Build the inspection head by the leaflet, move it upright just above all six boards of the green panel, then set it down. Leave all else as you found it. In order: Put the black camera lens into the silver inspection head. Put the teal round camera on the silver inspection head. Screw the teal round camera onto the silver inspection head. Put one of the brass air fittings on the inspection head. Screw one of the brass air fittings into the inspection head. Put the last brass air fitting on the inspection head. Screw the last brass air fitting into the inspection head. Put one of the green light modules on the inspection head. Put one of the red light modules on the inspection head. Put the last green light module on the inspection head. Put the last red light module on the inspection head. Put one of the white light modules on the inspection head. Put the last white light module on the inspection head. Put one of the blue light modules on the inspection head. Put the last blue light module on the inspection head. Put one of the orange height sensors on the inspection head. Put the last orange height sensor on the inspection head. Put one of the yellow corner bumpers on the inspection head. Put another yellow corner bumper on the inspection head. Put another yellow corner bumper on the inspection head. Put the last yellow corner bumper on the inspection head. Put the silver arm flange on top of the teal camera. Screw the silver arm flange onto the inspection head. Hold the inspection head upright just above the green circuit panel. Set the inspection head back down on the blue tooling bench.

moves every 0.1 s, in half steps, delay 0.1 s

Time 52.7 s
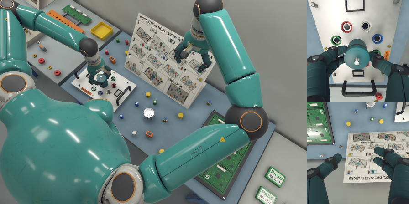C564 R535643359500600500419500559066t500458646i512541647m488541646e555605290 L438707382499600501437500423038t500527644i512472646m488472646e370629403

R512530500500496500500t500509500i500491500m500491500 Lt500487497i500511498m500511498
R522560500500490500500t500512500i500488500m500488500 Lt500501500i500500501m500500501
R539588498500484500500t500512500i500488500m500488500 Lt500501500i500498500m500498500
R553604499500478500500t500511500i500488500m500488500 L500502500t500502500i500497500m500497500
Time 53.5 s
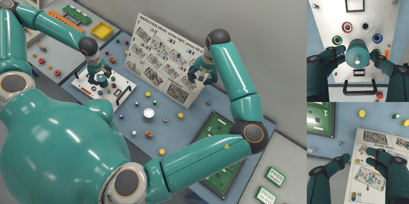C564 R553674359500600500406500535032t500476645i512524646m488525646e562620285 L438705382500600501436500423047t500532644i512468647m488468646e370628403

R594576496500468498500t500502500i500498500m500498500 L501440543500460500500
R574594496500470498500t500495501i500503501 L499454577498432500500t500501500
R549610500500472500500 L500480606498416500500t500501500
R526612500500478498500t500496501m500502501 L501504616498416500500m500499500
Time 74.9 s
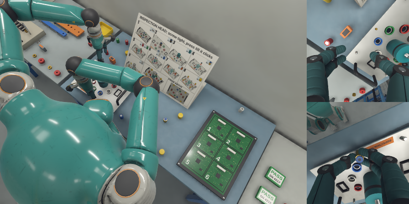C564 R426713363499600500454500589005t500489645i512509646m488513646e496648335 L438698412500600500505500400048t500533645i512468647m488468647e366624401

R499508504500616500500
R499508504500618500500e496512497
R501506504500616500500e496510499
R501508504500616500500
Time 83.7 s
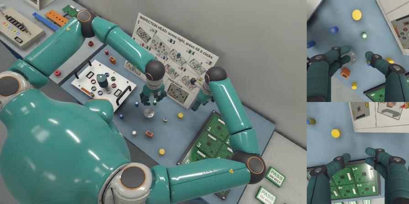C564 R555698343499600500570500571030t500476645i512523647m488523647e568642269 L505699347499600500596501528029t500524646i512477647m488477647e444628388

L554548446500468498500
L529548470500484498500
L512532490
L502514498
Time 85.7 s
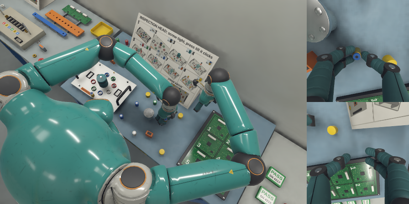C564 R557698342500600500570500571030t500476645i512523647m488523647e568642268 L518717334500600499586500552011t500515646i512487647m488487647e458640373

Lt500493497i500506497m500504498
L499480506500494500500t500484493i500513494m500510495
L496450513500486500500t500479490i500516493m500513494
L482438544500470500500t500483492i500513494m500511495
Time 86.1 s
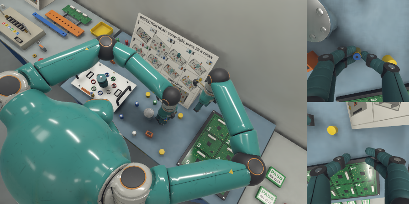C564 R557699342500600500570500571030t500476645i512523647m488523647e568642268 L518716334500600499585500553007t500513645i512489647m488489646e458639374

L466444579500452500500i500514494
L456462604500438502500m500512495
L450482613500428502500
L446496613500424502500
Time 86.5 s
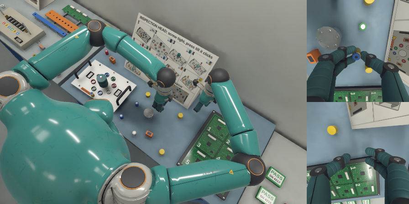C564 R557698342500600501570500571030t500476645i512523647m488523647e568642268 L512704349500600500562500578006t500512645i512489647m488489646e448631385

L443500608500420500500
L435502597500420500500
L426504589500420502500
L417504581500420502500
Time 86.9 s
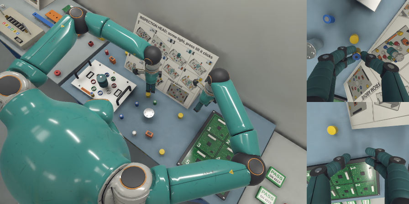C564 R557699342500600500570500571030t500476645i512523647m488523647e568642268 L499704373501600499508500600006t500512645i512489647m488489646e430629397

L406504573500420502500
L396502566500422500500e392480526
L387504556500424500500
L384504549500432502500
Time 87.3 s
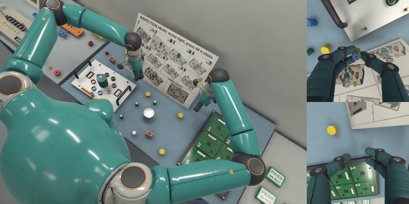C564 R557699343500600500570500571030t500476645i512523647m488523647e568642268 L478705389501600500450501587006t500512645i512489647m488489646e407627405

L384508547500442502500
L404516539500460500500
L433524527500478500500
L465518514
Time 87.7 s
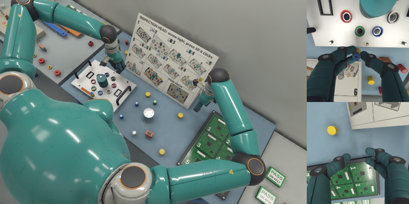C564 R557698342500600500570500571030t500476645i512523647m488523647e568642268 L454707399501600500418501558006t500512645i512489647m488489646e383625405

L489506504500498502500
hold
hold
hold
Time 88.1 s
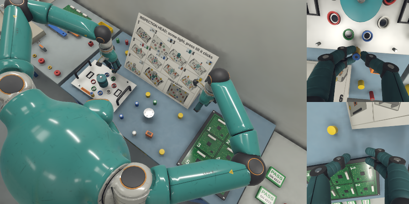C564 R557699342500600500570500571030t500476645i512523647m488523647e568642268 L450709401501600500416500554006t500512645i512489647m488489646e379626405

hold
Le494524501
Le488540502
L500502500e488542502
Le490540500
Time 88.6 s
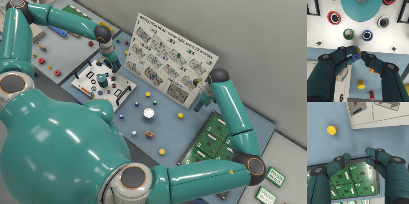C564 R557698342500600501570500571030t500476645i512523647m488523647e568642268 L450709401500600500416500554006t500512645i512489647m488489646e378630405

Le492536499
hold
hold
hold
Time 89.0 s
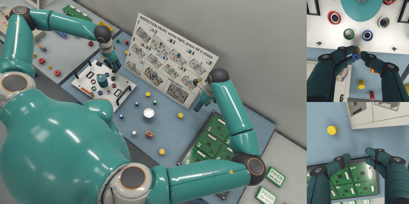C564 R557698342500600500570500571030t500476645i512523647m488523647e568642268 L450709401500600500416500554006t500512645i512489647m488489646e376637405

hold
L498506500498500498500
L496512499497500495500
L496514499
L498512500
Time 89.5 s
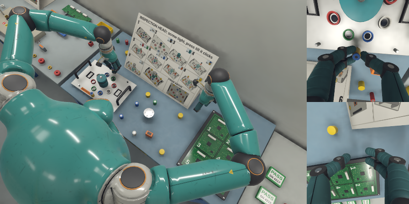C564 R557699342500600500570500571030t500476645i512523647m488523647e568642268 L449710401502600499416502554006t500512645i512489647m488489646e375637404

L500512500
L500510500
L500508500
L500504500500508500500
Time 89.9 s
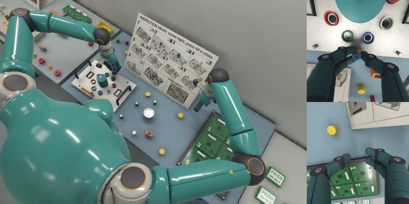C564 R557699342500600500570500571030t500476645i512523647m488523647e568642268 L449713400502600498416503554006t500512645i512488647m488489646e375639404

L502506502500548500500t500483492i500516493m500514494
L502508502500590500500t500481490i500517492m500515493
L502506502500610500500t500478489i500519491m500517492
L504506503500614500500t500479489
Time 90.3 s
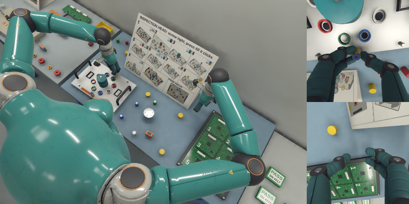C564 R557698342500600500570500571030t500476645i512523647m488523647e568642268 L449713401502600498439503579006t500512645i512489647m488489646e375639405

L504506501500614500500
L504506499500616500500
L502506498502614500500e511496504
L502506498502614498500
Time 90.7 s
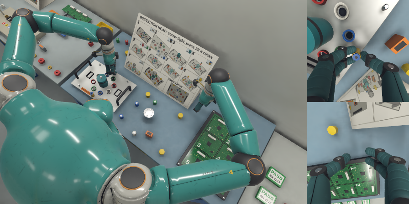C564 R557699342500600500570500571030t500476645i512523647m488523647e568642268 L450713401499600497520503598005t500512645i512489646m488489646e378640405

L503506496502616498500
L501506496502614498500
L501506496500614498500
L501506496500614498500e502494500
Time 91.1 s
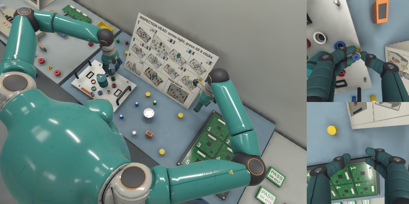C564 R557699342500600500570500571030t500476645i512523647m488523647e568642268 L450713400499600500587501550005t500512645i512489646m488489646e379639405

Re500492500 L499506496500616498500
L498506498500616498500
L498506498498614500500
R500502500 L496506497498614500500
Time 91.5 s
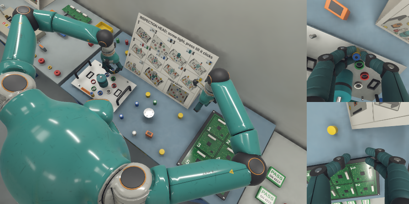C564 R557698342500600501570500571030t500476645i512523647m488523647e568641268 L450713400500600501594501467005t500512645i512489646m488489646e378637405

L496506497500614500500
L496506497500614500500e500494500
L496506499498616500500
L496506499498616500500
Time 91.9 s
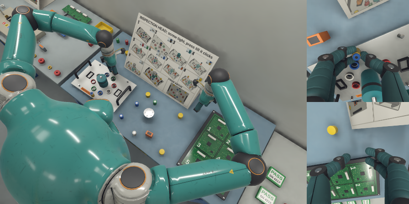C564 R557699342500600500570500571030t500476645i512523647m488523647e568641268 L450713399500600501538501408005t500512645i512489646m488489646e378636405

L496506501500614500500
L496508501500614500500
L498508502500614502500e502494500
L498506502500614502500t500484493i500514494m500512495e504492501
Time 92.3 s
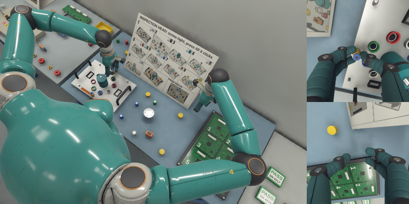C564 R557699342500600500570500571030t500476645i512523647m488523647e568641268 L449713399500600501455501411005t500512645i512489646m488490646e377636405

L497504504498616502500t500494498i500505499m500504499
L497500504498606502500t500501500i500499500m500499500
L498500502500566500500t500502500i500498500m500498500
L498502500500524500500t500503500i500497500m500497500
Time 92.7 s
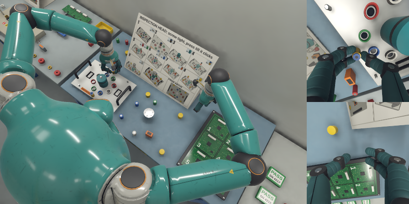C564 R557699342500600500570500571030t500476645i512523647m488523647e568641268 L449713400500600500404500473008t500513645i512488647m488488646e378635405

L500502500t500504500i500497500m500496500
Lt500504500i500495500m500494500
L500500500t500503500
Lt500502500
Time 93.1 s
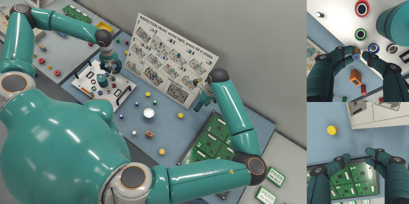C564 R557698342500600500570500571030t500476645i512523647m488523647e568641268 L449713400500600500401500483016t500518645i512484647m488484646e378635405

L500500500500486500500i500499500
L502498498500444500500
L503496496500404500500
L503498496500388500500e504498501
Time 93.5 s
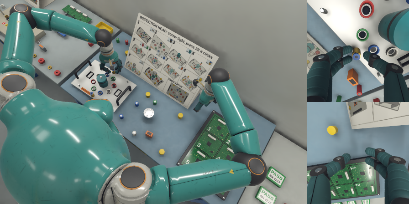C564 R557698342500600500570500571030t500476645i512523647m488523647e568641268 L449713400500600500406500466021t500519645i512481647m488481646e378635405

L502500498500384500500
L502500498500386500500
L502500498500386502500
L502500500500386500500
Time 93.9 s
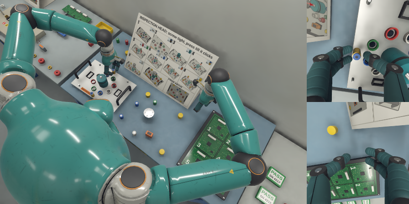C564 R557699342500600500570500571030t500476645i512523647m488523647e568641268 L450713399500600500464500407021t500520645i512481647m488481646e378635405

L502502500500386500500e502500500
L502502500500384500500
L502500500502386500500
L502500500500386500500
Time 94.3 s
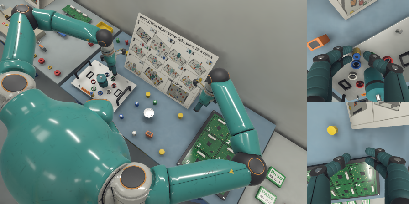C564 R557699342500600500570500571030t500476645i512523647m488523647e568641268 L450713399500600500548500412021t500520645i512481647m488481646e378636405

L502500502500386500500
L502500502500384500500e502500500
L500500502500386500500
L500500502500386502500
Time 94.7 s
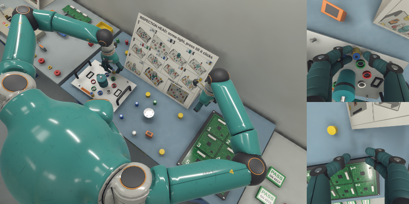C564 R557699342500600500570500571030t500476645i512523647m488523647e568641268 L451713400500600500598500479021t500520645i512481647m488481646e378637405

L500500502500386502500
L500502502502384500500
L498500502502384500500e498500498
L498500502500386500500
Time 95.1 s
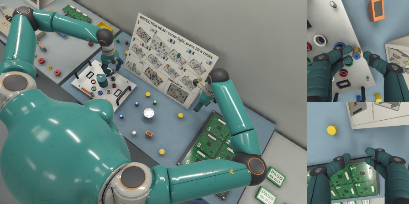C564 R557699342500600500570500571030t500476645i512523647m488523647e568641268 L450713400499600500579500561021t500520645i512481647m488481646e378638405

L500500502500386500500
L498504500500384500500
L498500502500386500500e498500502
L496498501500386500500
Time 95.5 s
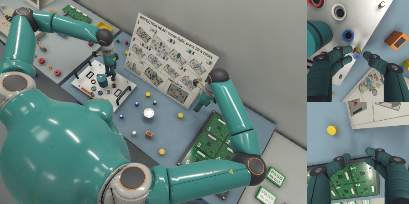C564 R557699342500600500570500571030t500476645i512523647m488523647e568641268 L450713400499600500505500600021t500520645i512481647m488481646e378639405

L498500498500386500500t500495500i500506500m500504501
L498498498500386500500
L498500498500400502500t500495500i500506500m500504500
L498502500500442502500t500495500i500506500m500506500
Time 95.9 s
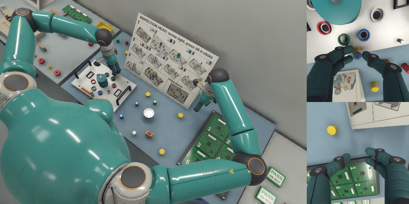C564 R557698342500600501570500571030t500476645i512523647m488523647e568641268 L450713400500600500428500569015t500516645i512485647m488483647e377639405

L500502500500480500500t500495500i500506500m500506500
Lt500501500i500501500m500506500
Lt500493497i500506497m500505498
L500502500500516500500t500484492i500513494m500510494
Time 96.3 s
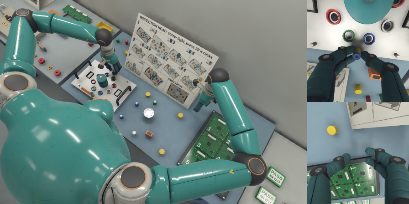C564 R557699342500600500570500571030t500476645i512523647m488523647e568641268 L449713400499600500412499548009t500514646i512488648m488487648e377640405

L502506502500558500500t500479490i500516493m500514493e504494501
L502508502500596500500t500483492i500513494m500511495
L502506500500612500500t500482492i500514494m500512495
L504506501500616500500t500480490i500515493m500514494
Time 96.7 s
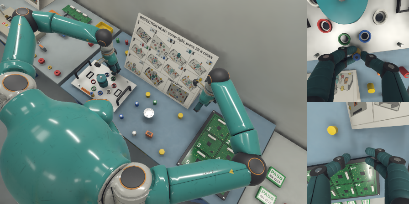C564 R557698342500600501570500571030t500476645i512523647m488523647e568641268 L449713400499600500437499578006t500512645i512490646m488489646e377639405

L504506501498616500500t500478488i500517492m500515493
L504506501498616500500e506494501
L504506499500616500500
L505506497500616500500t500479489m500516493
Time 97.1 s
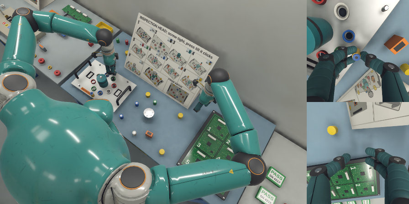C564 R557699342500600500570500571030t500476645i512523647m488523647e568641268 L450713401499600500519500598005t500512644i512490646m488489646e378638405

L503506496500616500500
L503506496498616500500
L503506496498616500500e504494501
L501506496500616500500
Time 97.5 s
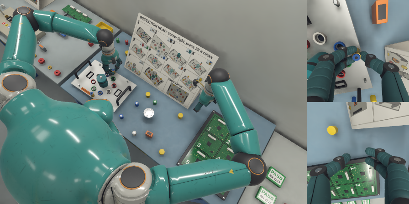C564 R557699342500600500570500571030t500476645i512523647m488523647e568641268 L450713400499600500587501549005t500512644i512490646m488488646e379638405

L501506496500616498500
L501506496498616500500
L499506496498616500500
L499506496500616500500
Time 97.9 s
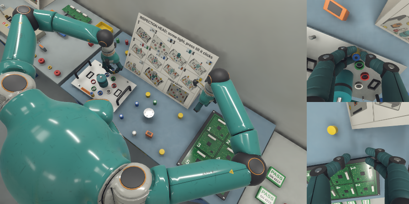C564 R557699342500600500570500571030t500476645i512523647m488523647e568641268 L451713400499600500594501466005t500512644i512490646m488488646e379637405

L498506498500616500500e500492500
L496506497498616500500
L496506499498616500500
L496506499498616500500
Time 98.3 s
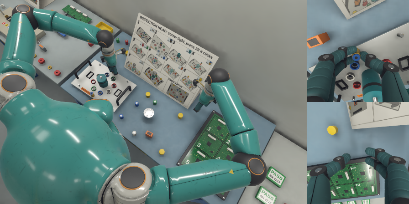C564 R557699342500600500570500571030t500476645i512523647m488523647e568641268 L450713399499600500535501406005t500512644i512490646m488488646e379636405

L498506500500616500500
L498506502500616500500e500494500
L498506502498616500500
L498504502498614500500t500486494i500511496m500511496
